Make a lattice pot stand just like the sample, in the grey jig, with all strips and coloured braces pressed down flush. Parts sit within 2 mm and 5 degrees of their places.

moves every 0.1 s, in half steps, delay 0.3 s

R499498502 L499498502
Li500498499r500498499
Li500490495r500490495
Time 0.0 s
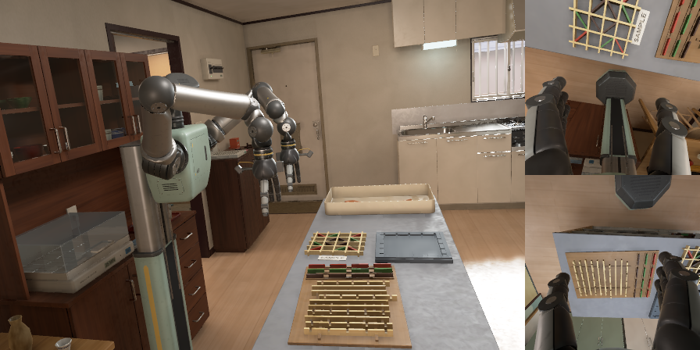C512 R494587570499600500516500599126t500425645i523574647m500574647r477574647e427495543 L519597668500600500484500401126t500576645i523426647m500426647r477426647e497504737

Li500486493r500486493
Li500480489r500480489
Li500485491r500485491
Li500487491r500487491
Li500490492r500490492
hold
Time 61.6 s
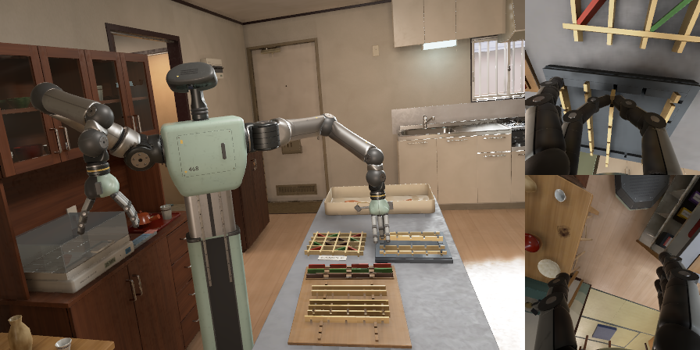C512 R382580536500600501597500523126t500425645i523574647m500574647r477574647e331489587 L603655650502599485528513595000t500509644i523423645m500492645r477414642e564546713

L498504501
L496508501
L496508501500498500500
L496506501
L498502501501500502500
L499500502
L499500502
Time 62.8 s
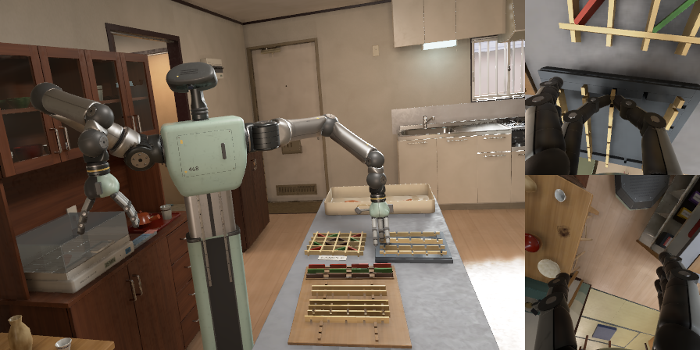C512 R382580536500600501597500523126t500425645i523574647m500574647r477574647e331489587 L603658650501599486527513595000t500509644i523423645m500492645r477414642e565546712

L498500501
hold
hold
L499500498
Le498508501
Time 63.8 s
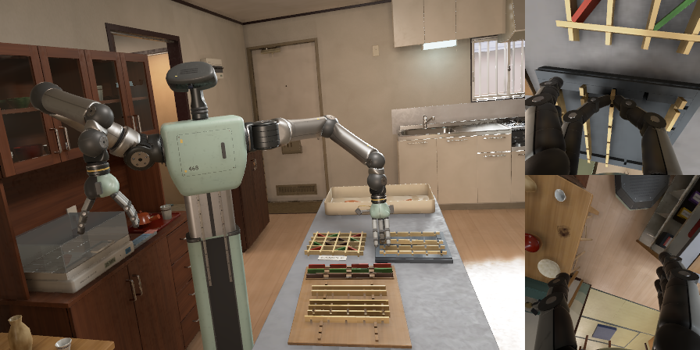C512 R381580536500600501597500523126t500425645i523574647m500574647r477574647e331489587 L603659650501599486527513595000t500509644i523423645m500492645r477414642e565548711

L499500502
L499502502
L498502501
hold
hold
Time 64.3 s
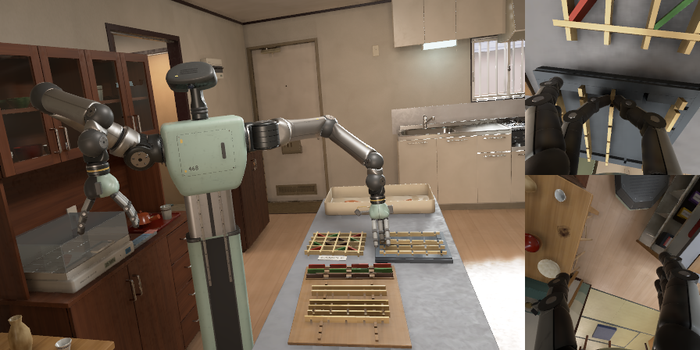C512 R381580536500600501597500523126t500425645i523574647m500574647r477574647e331489587 L603659650503599485528513595000t500509644i523423645m500492645r477414642e565548712

hold
Lt500489495m500518491
L498496501t500498499m500503499
Lt500501500m500499500
hold
Lt500501500
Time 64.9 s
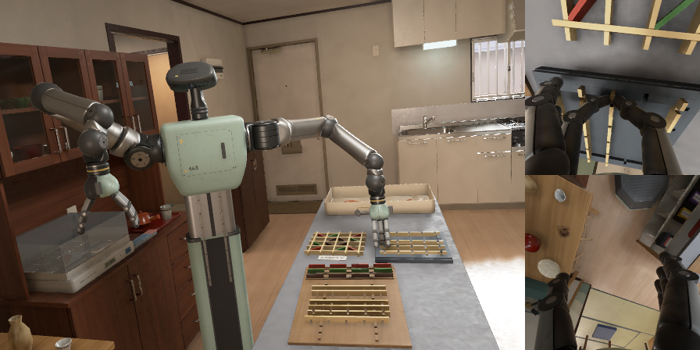C512 R381580536500600501597500523126t500425645i523574647m500574647r477574647e331489587 L603659650503599485528513595001t500510644i523423645m500491646r477414642e565548712

Lt500501500m500500499
L499498502t500502499m500499499
Lt500502499m500498499
hold
Lt500502500i500495498m500499500r500497498
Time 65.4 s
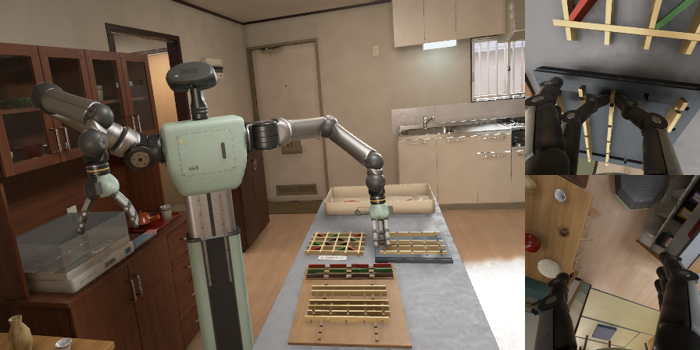C512 R382580536500600501597500523126t500425645i523574647m500574647r477574647e331489587 L603659650503599485528513595005t500512644i523423645m500489646r477414642e565548712

Lt500502501i500487493m500499501r500492494
L498490501t500502501i500486492r500488491
L498476501i500484490m500499501r500488491
L490464488i500487491m500499501r500491493
L477460467i500490492r500494495
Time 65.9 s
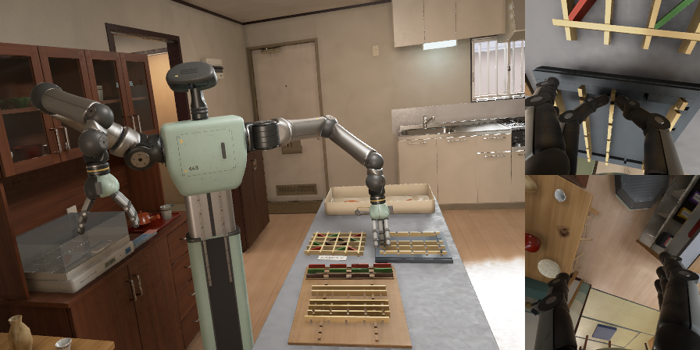C512 R382580536500600501597500523126t500425645i523574647m500574647r477574647e331489587 L603659650503599485528513595010t500514644i523413640m500487646r477408637e565547712

L462470438501498502500i500494495
L446484412r500498498e531512457
L439496395i500498498
L435498388501500502500r500498498
L433498391501498502500
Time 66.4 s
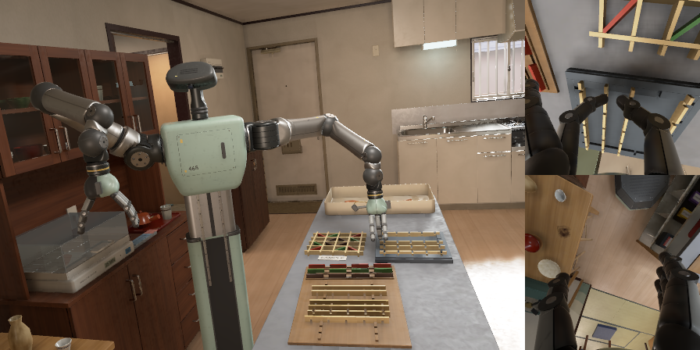C512 R381580536500600501597500523126t500425645i523574647m500574647r477574647e331489587 L596651638502599486527513595011t500515645i523398630m500486647r477399631e568547709

L434498393501498502500r500497497
L434498393
L436498392501498502500
L435496390
L433496389
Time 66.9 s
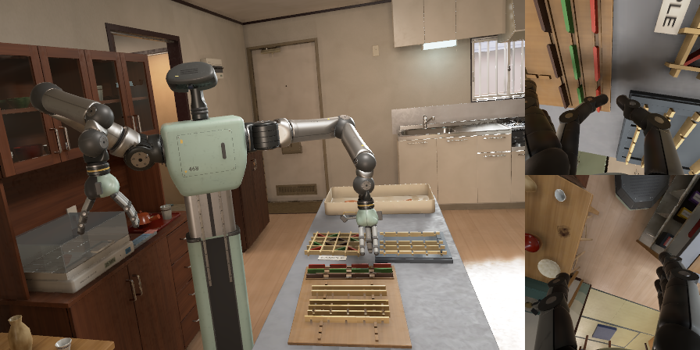C512 R382580536500600501597500523126t500425645i523574647m500574647r477574647e331489587 L578651607501599487525513596011t500515645i523398629m500486647r477399631e580547683

L433498391501498502500
L436498392e493494366
L436496392e483490369
L435496390499500502500
L433498391501498502500
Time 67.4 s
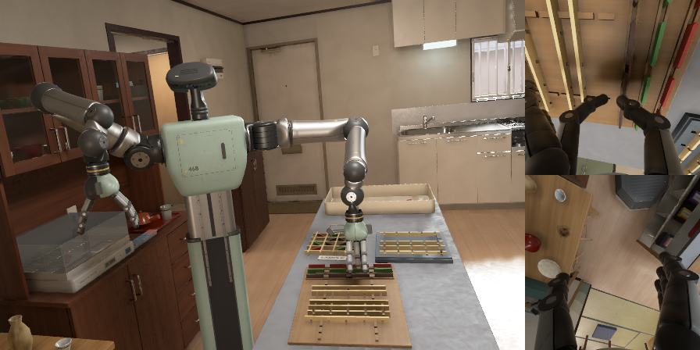C512 R381580536500600501597500523126t500425645i523574647m500574647r477574647e330488587 L560651576499599488523512597011t500515645i523398629m500486647r477400631e583547648

L434498393501498502500
L438498400
L443498409
L454502424500498500500e447506420
L463506440e452504437
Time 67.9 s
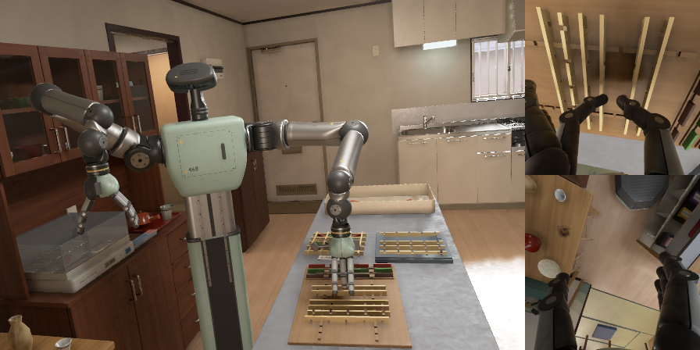C512 R381580536500600501597500523126t500425645i523574647m500574647r477574647e330489588 L543651546498599489522511597011t500515645i523398629m500486647r477400631e572547615

L475512459498500501500
L488518481
L496516495
hold
hold
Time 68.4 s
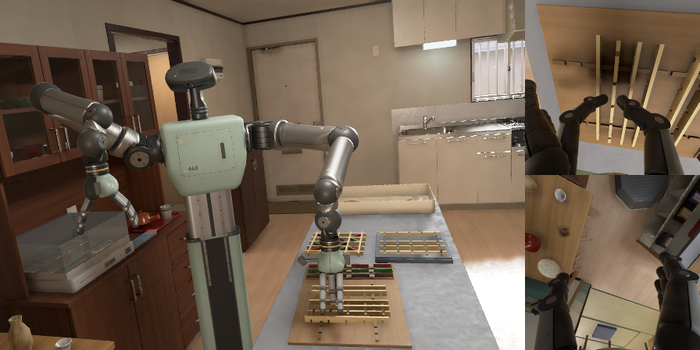C512 R381581536500600501597500523126t500425645i523574647m500574647r477574647e330489588 L534654531497599490521511597011t500515645i523398629m500486647r477400631e561550601

hold
hold
hold
L501498504
hold
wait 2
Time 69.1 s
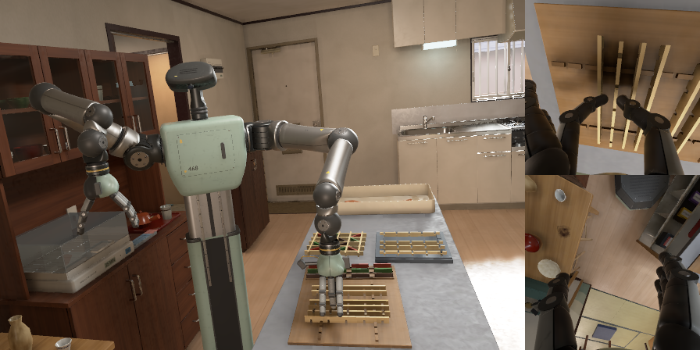C512 R381580536500600501597500523126t500425645i523574647m500574647r477574647e330489588 L534655531497599489521511597011t500515645i523398629m500486647r477400631e561550601

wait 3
L505508503
L509518503499498502500
L506524505
L501522504
L501516502
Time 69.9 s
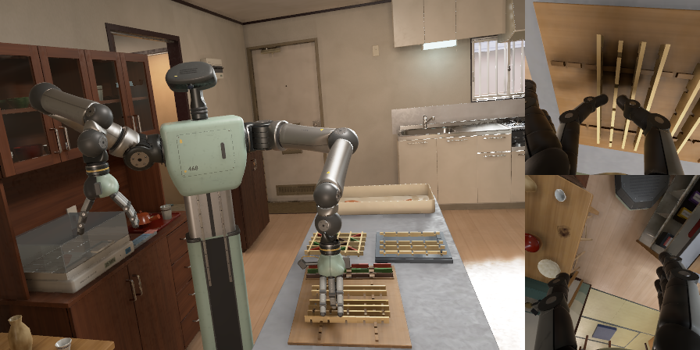C512 R381580536500600501597500523126t500425645i523574647m500574647r477574647e330489588 L534656531497599489521511597011t500515645i523398629m500486647r477400631e562551601

L501510502t500499500m500502500r500498498
L499506502t500496500m500505500
L499504502m500505500
Lt500496500m500505500
Lt500496500m500505500
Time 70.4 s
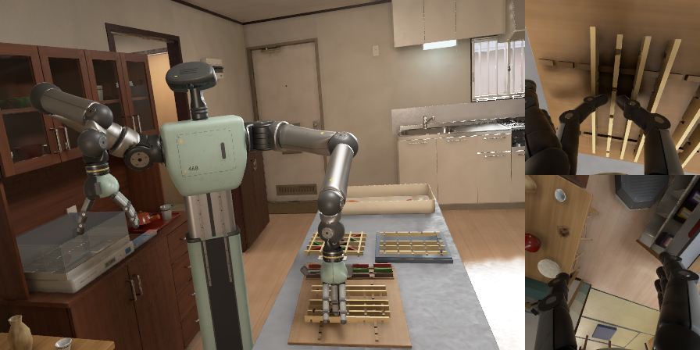C512 R381580536500600501597500523126t500425645i523574647m500574647r477574647e330489588 L535661531496599489520512597010t500515645i523398629m500487647r477400631e561554601

Lt500498499m500505498
Lt500490495i500503503m500517491r500500499
L501496502t500483491i500505504m500527484r500503502
L501484502t500481490i500506505m500529482r500505504
L501468504t500481490i500506505r500505504
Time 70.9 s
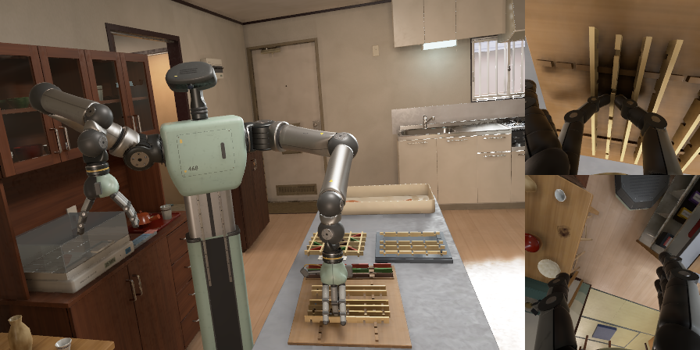C512 R381580536500600501597500523126t500425645i523574647m500574647r477574647e330489588 L535662531496599488520512597002t500511645i523398629m500492647r477401632e561554601

L509452516i500506505r500503502
L521444533i500507505r500502502
L544456564500502500500i500507504r500502501e546468555
Re506500498 L563476592i500507504r500502501
L574488607500502500500i500507504
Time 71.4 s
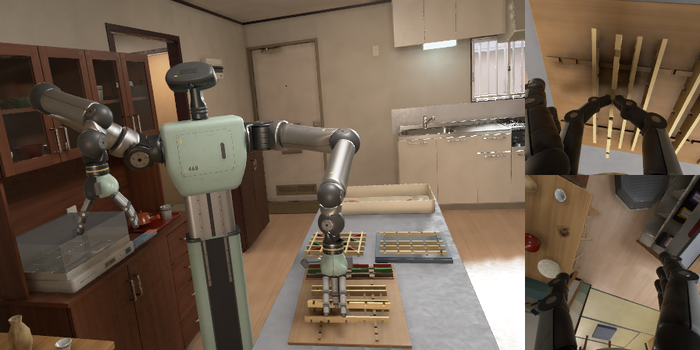C512 R381580535500600501597500523126t500425645i523574647m500574647r477574647e330489588 L537652535497599488520512597000t500510644i523407637m500493646r477409639e566549606

L577494610i500507504
L575502609502502499500i500507504
L574500607i500507503
L575498609
L575498611500502500500
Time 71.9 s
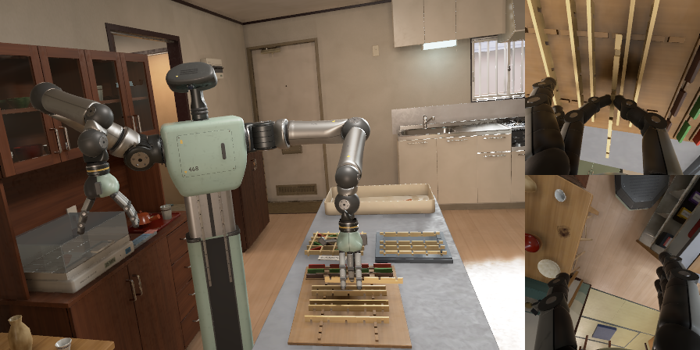C512 R382580536500600501597500523126t500425645i523574647m500574647r477574647e330489588 L557649562497599488522513597000t500510644i523417643m500493646r477416643e580545634

L575498611
L572500608
L575500611501502498500
L574498607
L572498608
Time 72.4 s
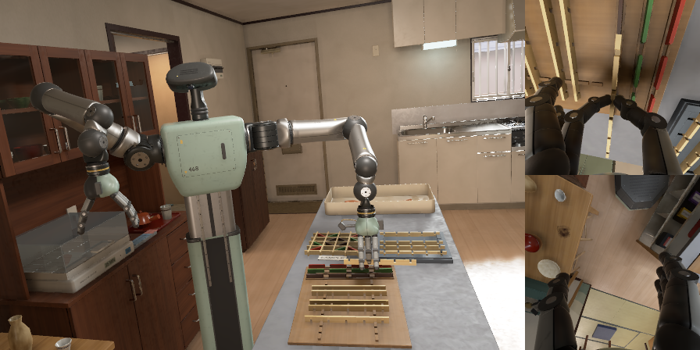C512 R381580536500600501597500523126t500425645i523574647m500574647r477574647e330489588 L578649592497599488523513596000t500510644i523422645m500493646r477416643e583547668

L573498610500502500500e472510586
L572498606
L573500610
L575498609
L574498605501502498500
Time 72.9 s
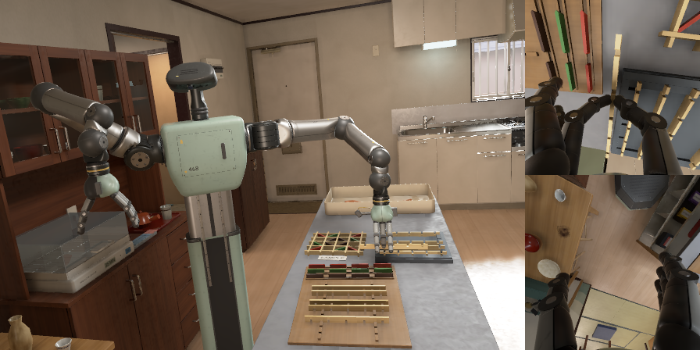C512 R381580536500600501597500523126t500425645i523574647m500574647r477574647e331489588 L599649621497599487526513596000t500510644i523422645m500493646r477416643e576549693

L568498601e482498531
L559500591e489500520
L549506573e495496506
L538512555500502500500e503502497
L521516533e505504494
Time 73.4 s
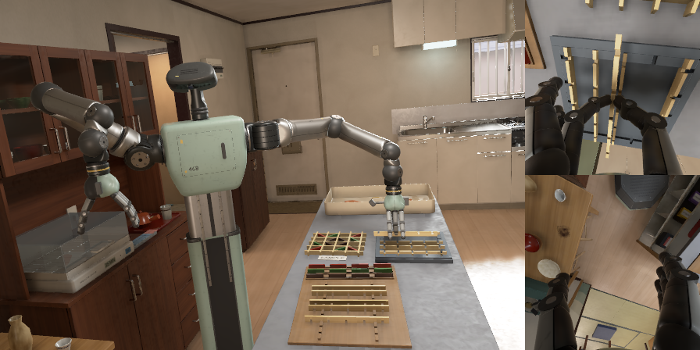C512 R382580536500600501597500523126t500425645i523574647m500574647r477574647e331489588 L618650649498599488527513596000t500510644i523422645m500493646r477416643e571547704

L510518520501500498500
L502508506
hold
hold
hold
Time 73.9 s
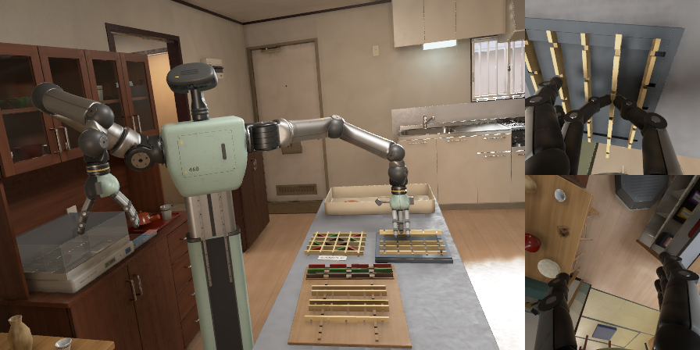C512 R382580536500600501597500523126t500425645i523574647m500574647r477574647e331489588 L625654657498599488527512595000t500510644i523422645m500493646r477416643e571548703

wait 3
L498498499
hold
hold
L496498501
hold
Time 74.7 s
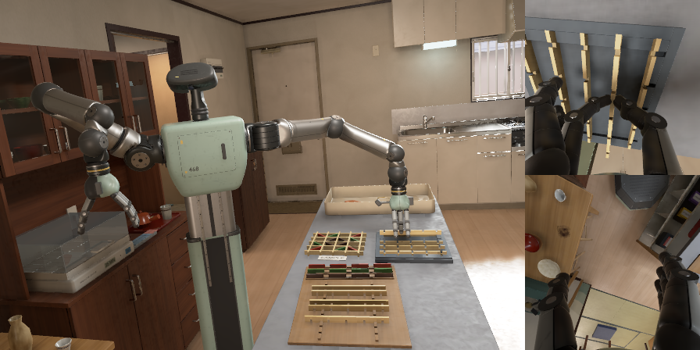C512 R382580536500600501597500523126t500425645i523574647m500574647r477574647e331489588 L625654657499599488527512595000t500510644i523422645m500493646r477416643e571548703

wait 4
L499500502498500501500
L497504503499500502500
L496508501499500504500
L496510501
L496508501499500502500
L497508503
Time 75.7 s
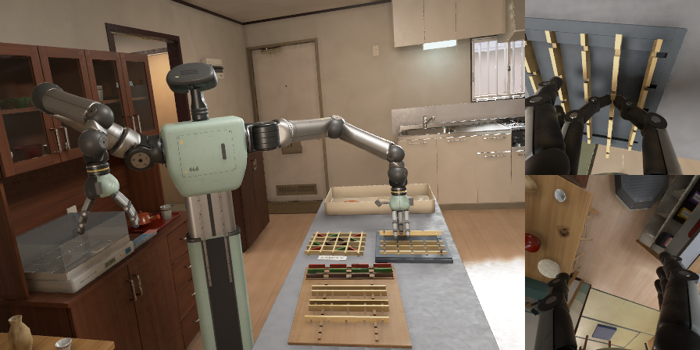C512 R382580536500600501597500523126t500425645i523574647m500574647r477574647e331489588 L624655657497599487527513595000t500510644i523422645m500493646r477416643e572548702

L499506502498500501500
L499504502
L499502504
L499500504
L499500502
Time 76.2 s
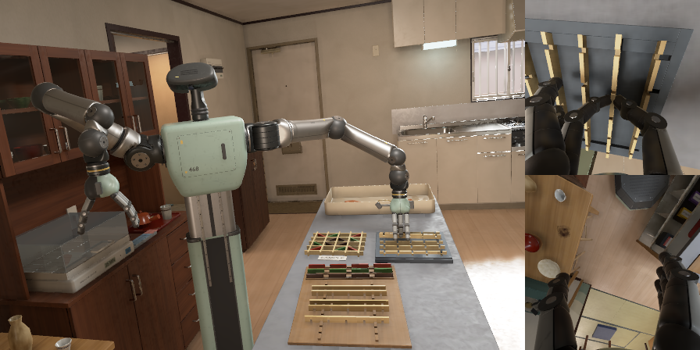C512 R382580536500600501597500523126t500425645i523574647m500574647r477574647e331489588 L624658657495599486527515595000t500510644i523422645m500493646r477416643e572549701

L499502498
L501502498
L502502499499500498500
L499504502499500496500
L497506503
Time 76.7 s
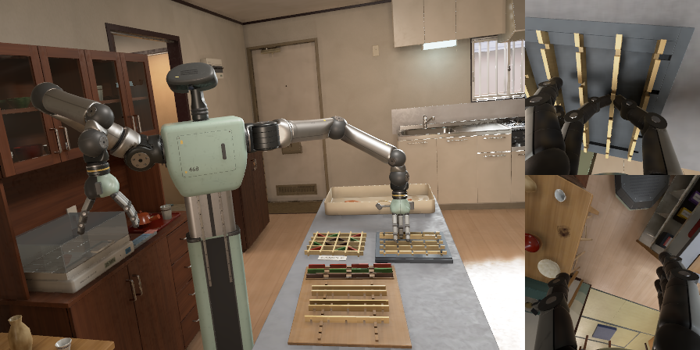C512 R382580536500600501597500523126t500425645i523574647m500574647r477574647e331489588 L624659657495599486527515595000t500510644i523422645m500493646r477416643e573549700

L496506501499500496500
L498504501
hold
hold
hold
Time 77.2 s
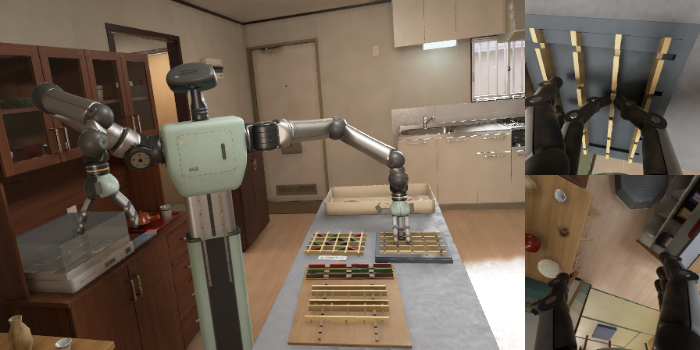C512 R382580536500600501597500523126t500425645i523574647m500574647r477574647e331489588 L624661657498599486527515595000t500510644i523422645m500493646r477416643e572549701

Lt500488494m500520490r500497498
L498498501t500497499m500505498r500499500
Lt500501500m500499500
hold
Lt500501500
Lt500501500m500500499r500501501
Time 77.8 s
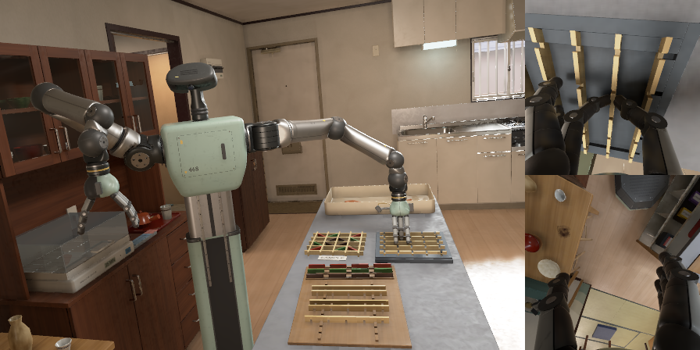C512 R381580536500600501597500523126t500425645i523574647m500574647r477574647e331489588 L624661657498599485527515595002t500511644i523422645m500491646r477416643e572549701

Lt500503500i500495498m500497500r500497498
Lt500503500m500496500
Lt500503500i500496498
L497496503i500490495r500491494
Li500487492r500492495
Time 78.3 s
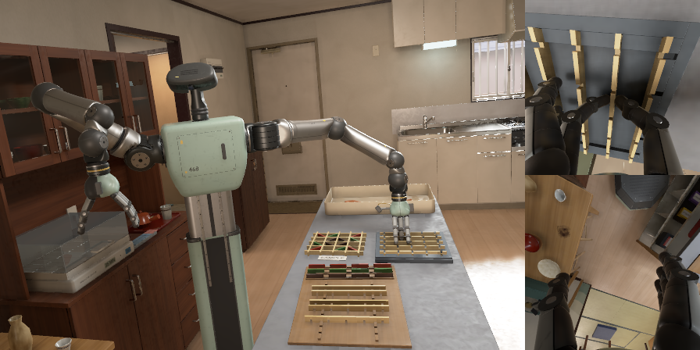C512 R382580536500600501597500523126t500425645i523574647m500574647r477574647e331489588 L625661657498599485527515595008t500513644i523419643m500488646r477416643e572549701

Li500487491r500487490
L498484501i500488491r500491494
L496470499
L486456490
L473450475500498500500t500500501i500497497r500493494
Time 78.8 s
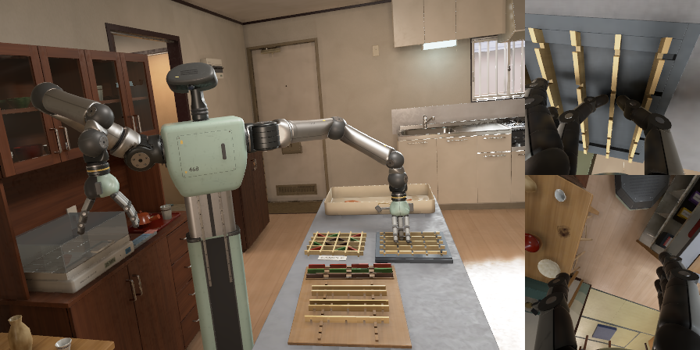C512 R382580536500600501597500523126t500425645i523574647m500574647r477574647e331489588 L624660657498599485527515595011t500515644i523404634m500486646r477407637e572549702

L449462449e492504515
L427484424
L416494410501498502500
L411498408502498501500i500500501
L412498410i500500501r500499499
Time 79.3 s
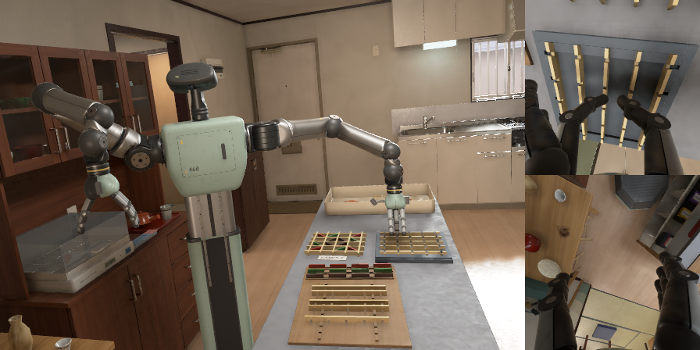C512 R381580536500600501597500523126t500425645i523574647m500574647r477574647e331489588 L614650646498599485526515595012t500516645i523399629m500486646r477399630e570548706

L413498412500498500500i500499500e523508458
L412498410e526506448
L413498412e530500432
L410498410501498502500e531496424
L414498409
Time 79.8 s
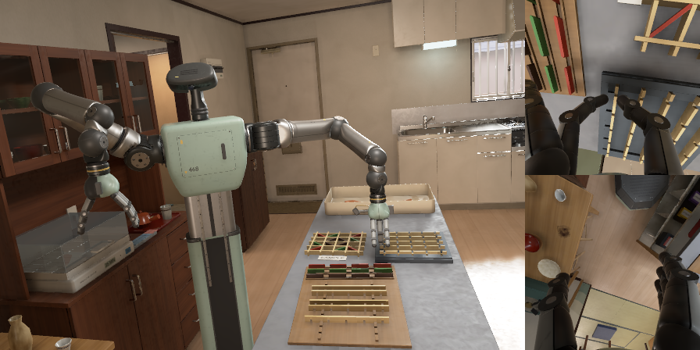C512 R382580536500600501597500523126t500425645i523574647m500574647r477574647e331489588 L590650621498599487524513596011t500515645i523397629m500486646r477398629e575549696

L414498409
L412498410501498502500
L412498410
L415496411500498500500
L421498419e498490384
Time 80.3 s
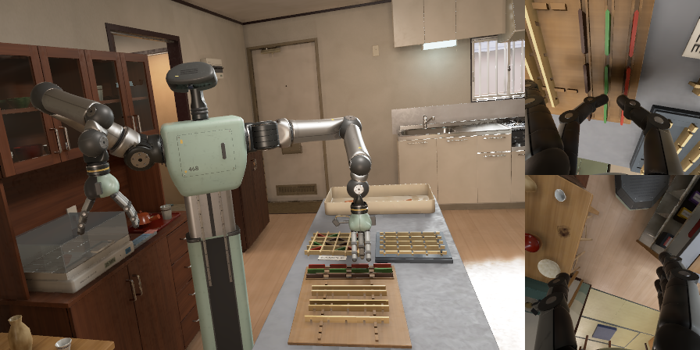C512 R382580536500600501597500523126t500425645i523574647m500574647r477574647e331488588 L566650596497599488523512597011t500515645i523398630m500486646r477397629e583547670

L428500428
L445504442498498501500
L456510457
L473514475
L488516489500500500500
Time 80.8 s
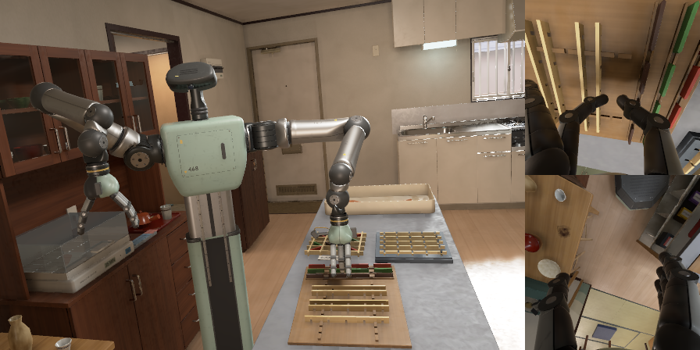C512 R381580535500600501597500523126t500425645i523574647m500574647r477574647e331489588 L546651574497599488521512597011t500515645i523398630m500486646r477397629e581546640

L496512499
hold
hold
hold
hold
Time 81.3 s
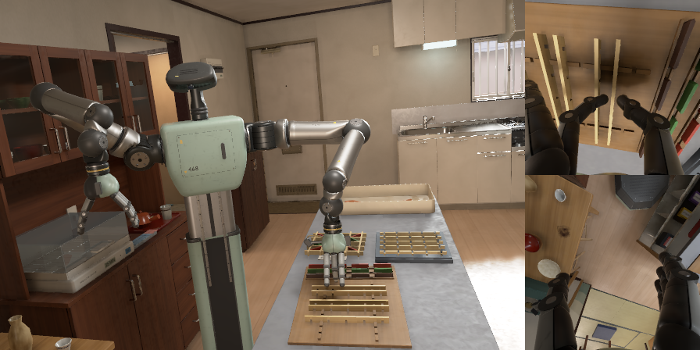C512 R381580536500600501597500523126t500425645i523574647m500574647r477574647e330489588 L542654570497599488521512597011t500515645i523398630m500486646r477397629e580547633

hold
L501498502
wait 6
L502510501
L504522499
L502524499
L500520500
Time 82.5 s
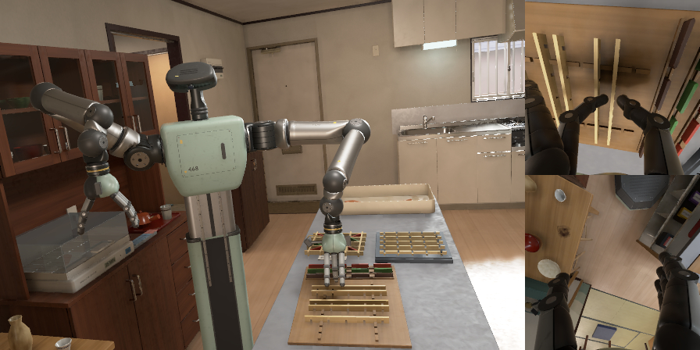C512 R381580536500600501597500523126t500425645i523574647m500574647r477574647e330489588 L543655570497599488521512597011t500515645i523398630m500486646r477397629e580547633

L499516502
L499512502t500498500m500501500
L499506502t500494500m500504500
L499504502
Lt500494500m500504500
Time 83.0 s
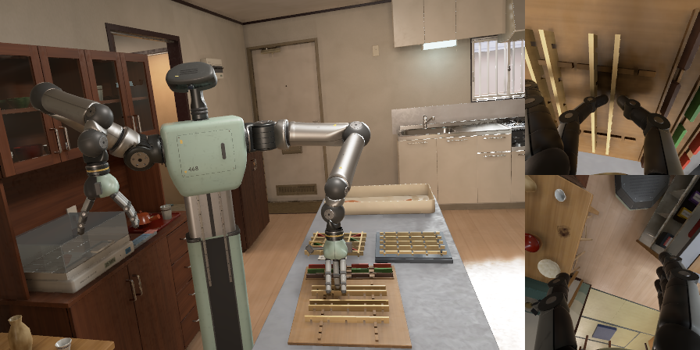C512 R381580536500600501597500523126t500425645i523574647m500574647r477574647e330489588 L543661570497599488521512597011t500515645i523398630m500486646r477397629e579550632

Lt500494500m500505500
Lt500496498m500506497r500501501
Lt500489494i500502502m500518491r500505504
L501496502t500482489i500506505m500528483r500506505
L501484502t500481489i500508507m500529483r500506505e499490496
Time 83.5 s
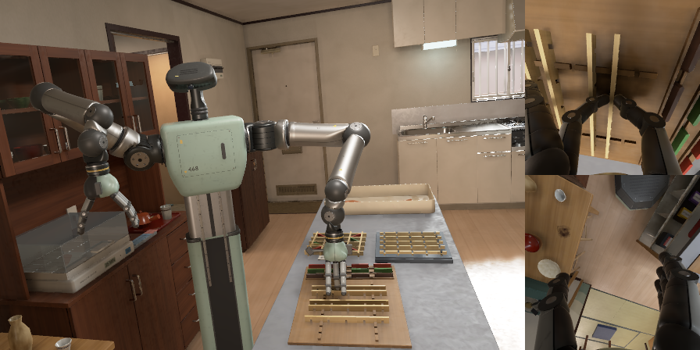C512 R381580536500600501597500523126t500425645i523574647m500574647r477574647e330489588 L543662570497599488521512597003t500510646i523398630m500489647r477397629e579550632

L501470504t500481490i500507506m500530483r500506505e504480505
L507454515500506500500i500506505r500506505
L519444530500516500500i500506504r500507505
L544454562500532500500r500507504
L565474589502546499500
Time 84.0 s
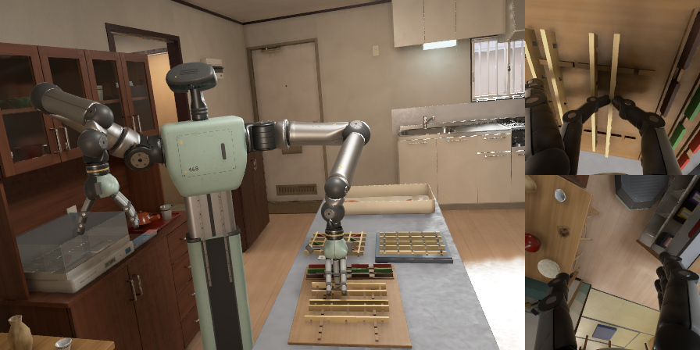C512 R381580536500600501597500523126t500425645i523574647m500574647r477574647e330488588 L543657571497599488521512597000t500508644i523405636m500491646r477405635e580547634

L574490605502554499500i500505503r500505503
L576496606500556500500i500505503r500507504
L576500606500556500500
L575498603500556500500i500504502
L576498605501558498500
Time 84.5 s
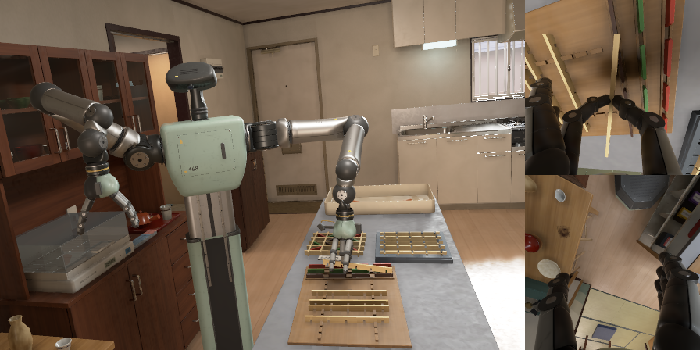C512 R381580536500600501597500523126t500425645i523574647m500574647r477574647e330489588 L559649591493599490556512582000t500508644i523412640m500491646r477414641e583546666

L574498605499558498500i500503501r500502501e472512588
L576500605500558500500i500503501r500502501e469514578
L576498605500556500500
L574498605499556498500i500504502e480484546
L574500605499556498500e482474537
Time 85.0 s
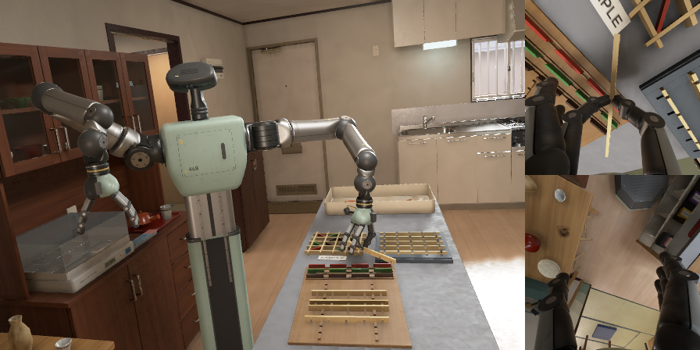C512 R381580536500600501597500523126t500425645i523574647m500574647r477574647e331489588 L580649620490599493590512542000t500508644i523418643m500491646r477419644e576550693

L568498594499552498500
L559498585499546498500
L548506569499538498500
L537514554500530500500
L523518533500518500500
